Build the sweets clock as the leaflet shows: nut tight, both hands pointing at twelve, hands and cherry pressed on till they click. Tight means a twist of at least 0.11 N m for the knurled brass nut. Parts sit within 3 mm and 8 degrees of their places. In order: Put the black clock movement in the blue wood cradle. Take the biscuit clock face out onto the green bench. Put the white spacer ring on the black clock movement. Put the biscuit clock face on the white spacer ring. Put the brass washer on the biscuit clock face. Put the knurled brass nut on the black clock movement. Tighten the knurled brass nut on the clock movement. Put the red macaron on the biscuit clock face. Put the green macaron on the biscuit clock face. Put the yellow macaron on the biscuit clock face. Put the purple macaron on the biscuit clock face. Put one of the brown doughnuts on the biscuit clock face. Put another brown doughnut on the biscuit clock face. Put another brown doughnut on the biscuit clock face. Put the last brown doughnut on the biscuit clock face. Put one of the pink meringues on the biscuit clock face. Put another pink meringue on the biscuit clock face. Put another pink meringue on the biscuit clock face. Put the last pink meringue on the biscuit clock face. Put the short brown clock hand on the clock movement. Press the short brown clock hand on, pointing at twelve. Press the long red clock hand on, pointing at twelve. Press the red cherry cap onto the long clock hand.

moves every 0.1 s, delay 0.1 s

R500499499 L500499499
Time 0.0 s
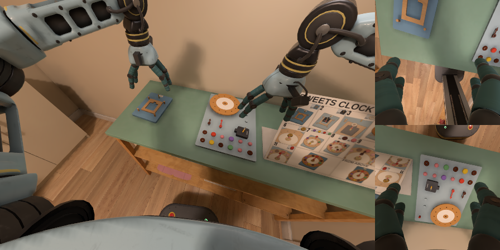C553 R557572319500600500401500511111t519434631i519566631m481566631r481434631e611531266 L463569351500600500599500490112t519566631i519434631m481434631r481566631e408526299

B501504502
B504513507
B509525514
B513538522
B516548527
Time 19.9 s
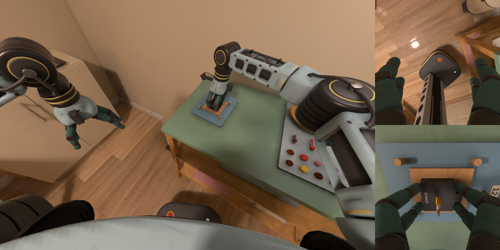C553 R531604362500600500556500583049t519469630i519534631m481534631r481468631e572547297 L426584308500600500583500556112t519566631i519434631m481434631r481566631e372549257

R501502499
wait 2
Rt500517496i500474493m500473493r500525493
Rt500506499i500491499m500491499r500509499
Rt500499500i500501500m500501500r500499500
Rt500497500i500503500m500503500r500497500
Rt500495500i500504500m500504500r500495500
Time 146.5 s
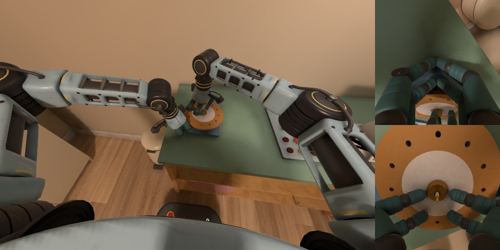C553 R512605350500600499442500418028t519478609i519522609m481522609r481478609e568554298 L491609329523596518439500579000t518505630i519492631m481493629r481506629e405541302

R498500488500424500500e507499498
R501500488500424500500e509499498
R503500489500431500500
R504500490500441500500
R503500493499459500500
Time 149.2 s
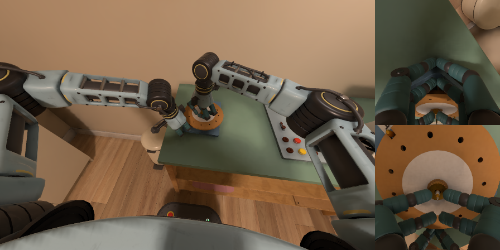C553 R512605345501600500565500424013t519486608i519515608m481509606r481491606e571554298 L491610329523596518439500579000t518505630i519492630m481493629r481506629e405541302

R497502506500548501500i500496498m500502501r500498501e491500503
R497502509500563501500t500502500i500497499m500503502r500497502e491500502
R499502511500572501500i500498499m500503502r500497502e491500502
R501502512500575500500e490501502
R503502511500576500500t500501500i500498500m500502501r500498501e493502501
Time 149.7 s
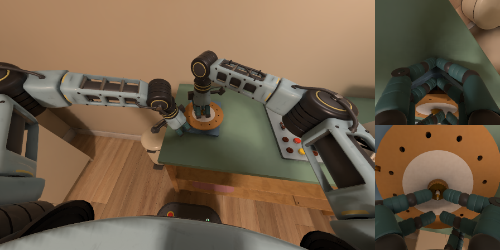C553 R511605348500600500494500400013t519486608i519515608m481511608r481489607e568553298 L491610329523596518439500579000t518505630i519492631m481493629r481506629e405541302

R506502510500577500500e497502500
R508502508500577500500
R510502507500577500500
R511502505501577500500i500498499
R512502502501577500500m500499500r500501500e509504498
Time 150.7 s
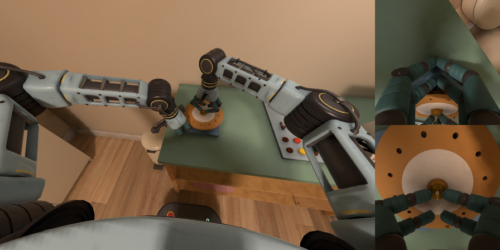C553 R518605352500600500414500552013t519486608i519515608m481512608r481488608e572555298 L491609329523596518439500579000t518505630i519492631m481493629r481506629e405541302

R506502489500577500500r500499500 Li500503498
R503502488500577500500t500502500
R501502487500578500500m500501500
R498502488500578500500e504504499
R496502488500577500500e503503499
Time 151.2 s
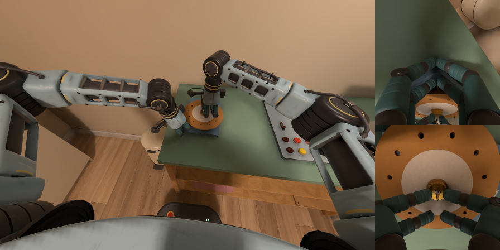C553 R520605347500600500517500599013t519486609i519515608m481512608r481487608e577557296 L491609329523596518439500579000t518505630i519492630m481493629r481506629e405541302

R493502490500577500500e499504500
R491502491499577500500e496504501
R490502493499577500500
R489502496499575500500
R490502498500565499500
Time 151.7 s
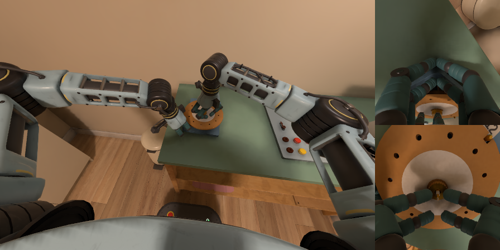C553 R517605343500600500595500531013t519486609i519515608m481513608r481487608e576558296 L491609329523596518439500579000t518505630i519492630m481493629r481506629e405541302

R492502499500552499500
R495502500500533500500
hold
R500502499
hold
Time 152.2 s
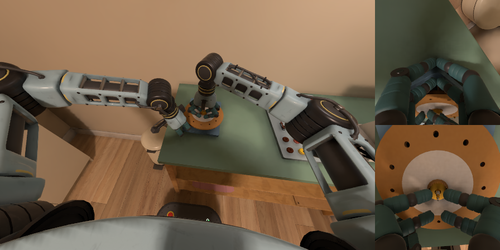C553 R514605343500600501597500474013t519486609i519515609m481513608r481487608e574559297 L491609329523596518439500579000t518505630i519492630m481493629r481506629e405541302

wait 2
Rt500501500i500499500 Lm500502500
Rt500499500i500501500
Rt500497500i500503500m500503500r500497500
Rt500495500i500505500m500505500r500495500
Rt500492501i500508501m500508501r500492501
Rt500492501i500505501
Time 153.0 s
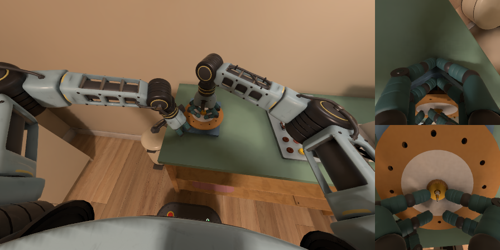C553 R514606343500600500596500474022t519481609i519520609m481517608r481483608e574560297 L491609329523596518439500579000t518505630i519492630m481493629r481506629e405541302

Rt500496500
Rt500499500m500503500r500497500
Rt500501500
R500499500m500501500r500499500
R501499499500492500500
R503499499500480500500
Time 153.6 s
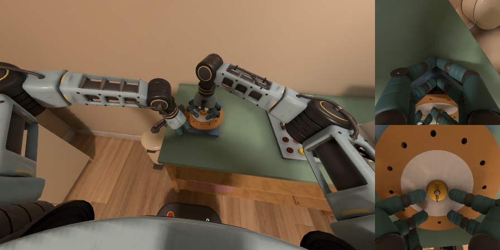C553 R514605343500600500597500475028t519478609i519522609m481522609r481478609e574560297 L491609329523596518439500579000t518505630i519492630m481493629r481506629e405541302

R506499499500464500500e505496499
R509500500500448500500e508494498
R511500501500437500500
R511500503500432500500
R510500505500430500500
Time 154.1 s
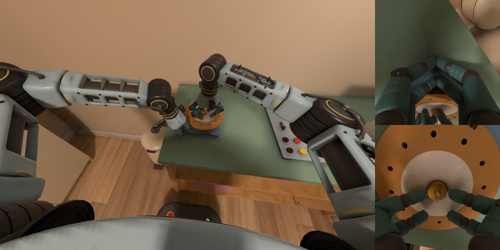C553 R517606343500600500594500535028t519478609i519522609m481522609r481478609e576558296 L491610329523596518439500579000t518505630i519492630m481493629r481506629e405541302

R508500507500430500500
R506500509500429500500e498496501
R505500510500429500500e496494502 L500504499
R503499511500429500500e493494503
R501499511500430500500e493495502
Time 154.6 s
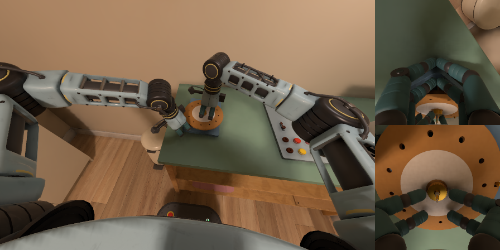C553 R520606347500600500511500599028t519478609i519522609m481522609r481478609e577557296 L491610329523596518439500579000t518505630i519492630m481493629r481506629e405541302

R498500510500430500500e490497503 Lr500498500
R496500510501430500500e490496503
R493499509501429500500
R492499508500429500500
R490500505500429500500
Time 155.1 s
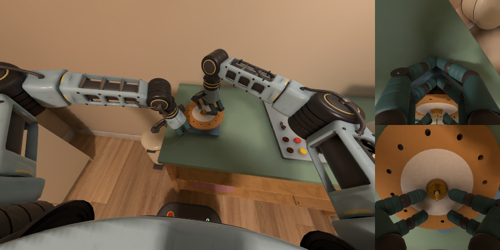C553 R518605352500600500422500562028t519478609i519522609m481522609r481478609e572555298 L491609329523596518439500579000t518505630i519492630m481493629r481506629e405541302

R490500503500429500500
R489500501500429500500e488498502
R489500499500430500500e489497502
R489500497500430500500e492496501
R490500495500430500500e495499500
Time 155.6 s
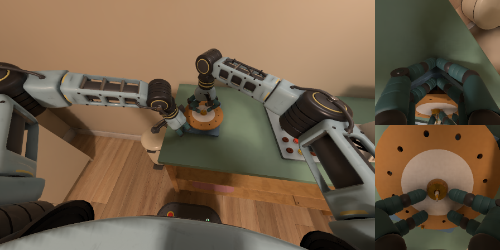C553 R514606352500600499406500467028t519478609i519522609m481522609r481478609e568555298 L491610329523596518439500579000t518505630i519492630m481493629r481506630e405541302

R492500494500435501500e498498500
R494500493500445500500
R496500495500462500500
R498499496500479500500
hold
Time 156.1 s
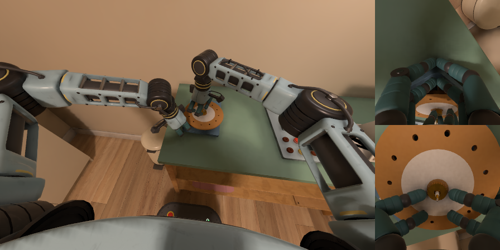C553 R511606350500600499450500414028t519478609i519522609m481522609r481478609e567554299 L491609329523596518439500579000t518505630i519492630m481493629r481506630e405541302

hold
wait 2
R501500500t500505500i500495500m500495500r500505500 Li500504499
R501501500
Rt500505500i500495500m500495500r500505500
Rt500505500i500495500m500495500r500505500
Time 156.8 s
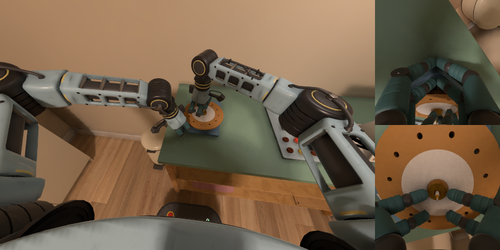C553 R511606350500600499451500413020t519482609i519518609m481518609r481482609e567554299 L491609329523596518439500579000t518505630i519492630m481493629r481506630e405541302

Rt500499500i500500499m500495500r500505500
Rt500499500i500500499m500495500r500505500
Rm500495500r500505500
Rm500495500r500505500 Lm500501499
Rm500495500r500505500
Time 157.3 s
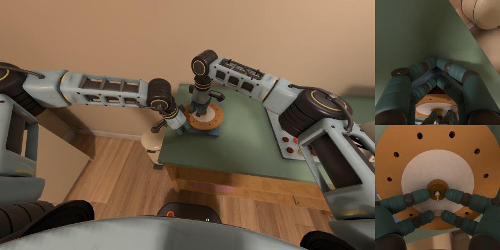C553 R511606350500600499451500413019t519482609i519518609m481511609r481489609e567554299 L491609329523596518439500579000t518505630i519492630m481493629r481506630e405541302

R501500500500502500500m500495500r500505500
R502500501500512500500m500495500r500505500 Lm500502500
R503500503501525500500t500502499i500498499m500499499r500501499
R505500504501542500500t500503498i500495498m500498497r500502497
R508501505500556500500t500504499m500497497r500503497
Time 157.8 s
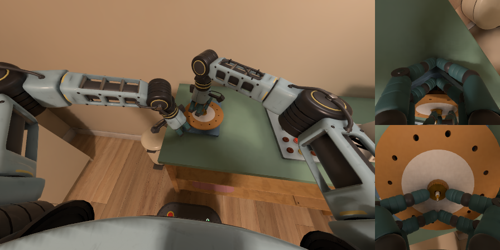C553 R512606351500600500438500422018t519483609i519518609m481507609r481493609e567554298 L491609329523596518439500579000t518505630i519492630m481492629r481505629e405541302

R510501505500564500500t500503499e503502499
R511501504500568500500e506500498
R511502502501569500500t500502499i500496498m500496498r500504498 Li500503499
R512502499501570500500t500503499i500495498m500496497
R511502497500570500500m500495497r500505497
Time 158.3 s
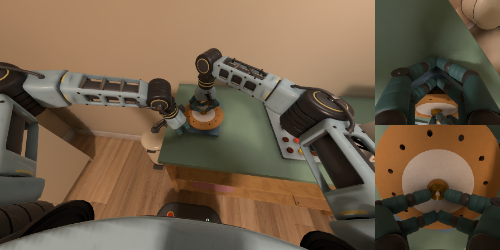C553 R515605353500600500400500502015t519485608i519516608m481506608r481494608e570554298 L491609329523596518439500579000t518505630i519492631m481492629r481505629e405541302

R511502495500570500500t500504498i500494497m500495496r500505496
R509502493500569500500e513502496
R508502492500569500500t500505497i500492496m500494495r500506495
R506502490500569500500
R504502490500568500500t500506497i500491495m500493495r500507495 Lr500499499
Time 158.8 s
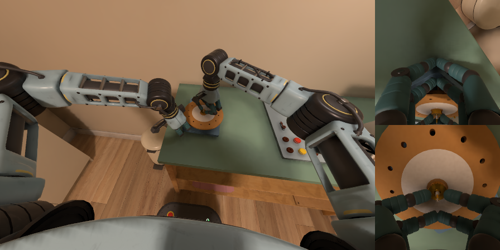C553 R519605350500600500447500585014t519485608i519516608m481506608r481494608e575556297 L491609329523596518439500579000t518505630i519492631m481492629r481505629e405541302

R503502490500561500500
R501502491500552500500i500490494m500492494r500508494e506503498
R500502492500546499500e503501499 Lm500501500
R499502493500543499500e502501499 Lr500498500
R498502493500542500500e502503499
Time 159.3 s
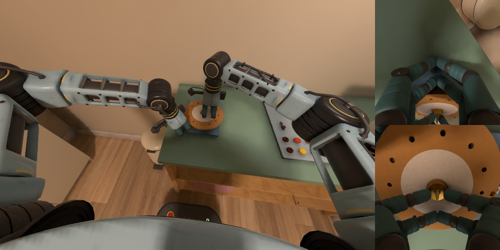C553 R520606347500600500523500597014t519485608i519515608m481505607r481495607e577557296 L491610329523596518439500579000t518505630i519492631m481493629r481506629e405541302

R498502494500539500500e500503500
R498502496500528500500e500501500
Re498500501
hold
hold
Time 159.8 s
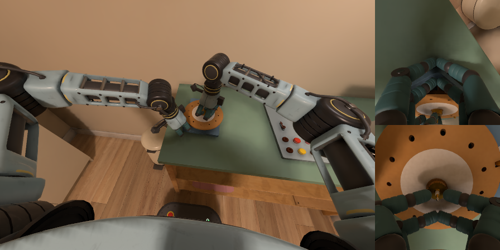C553 R519606345500600501561499579013t519485608i519515608m481505607r481495607e578557296 L491610329523596518439500579000t518505630i519492631m481493629r481506629e405541302

hold
hold
R499502499500510500500
R498502498500520500500
R497502497499527500500
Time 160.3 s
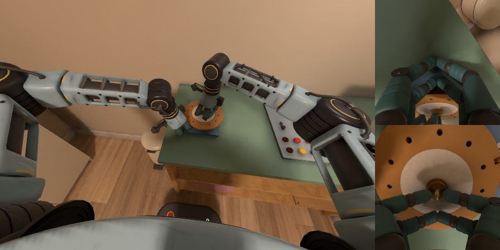C553 R519606345500600501565500576013t519485608i519514608m481505607r481495607e578557296 L491610329523596518439500579000t518505630i519492631m481493629r481506629e405541302

R496502497499528500500
R497502498499521500500
hold
hold
hold
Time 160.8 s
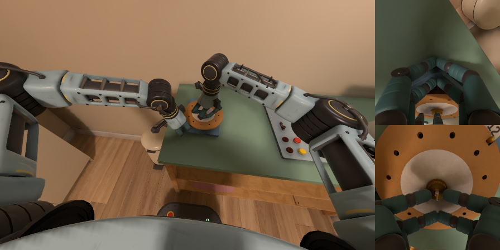C553 R518606344499600500584500554013t519485608i519514608m481505607r481495607e577558296 L491610329523596518439500579000t518505630i519492631m481493629r481506629e405541302

hold
R500502500500500499500t500505497i500493496m500494496r500506496 L500502499
Rt500502499i500498499m500498499r500502499 L500500499
R500501500t500499500i500501500m500501500r500499500 L500496499
Rt500496500i500503500m500503500r500497500 L500492499
Rt500494500i500506500m500505499r500495499 L500486499
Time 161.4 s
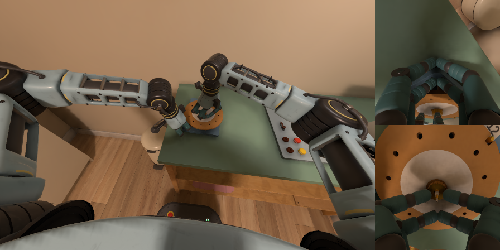C553 R518606344500600500585500553015t519484607i519515607m481507608r481493608e577558296 L491609329522596517439500579000t518505630i519492631m481492630r481506630e405541302

R500500499t500488504i500512503m500516501r500484501 L500482499
R500498498t500490504i500509502m500517502r500483502 L500482498
R501496498t500496502 L500481498m500502499
R506494497 L496472498500501500500r500497499
R514492494500501500500t500501499 L490460496500503501500
